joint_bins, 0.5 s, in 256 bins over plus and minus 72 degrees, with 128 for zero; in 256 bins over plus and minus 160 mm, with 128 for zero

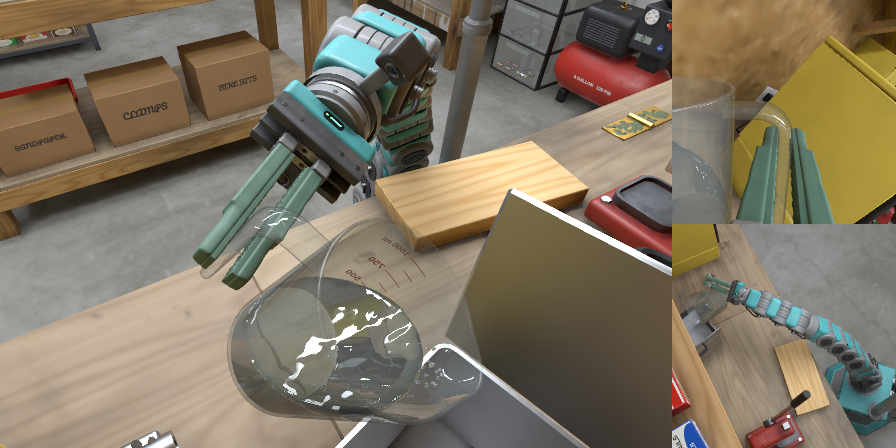R joints -35 9 12 5 133 -14 -20, 805 18 1166, 99 -13 -3, -9 -80 60, 10. Torso joints 206. Camera 955 125 1362, -68 -20 -70, -27 96 -1

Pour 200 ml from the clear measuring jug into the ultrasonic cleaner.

128 128 128 128 129 128 127 0 128
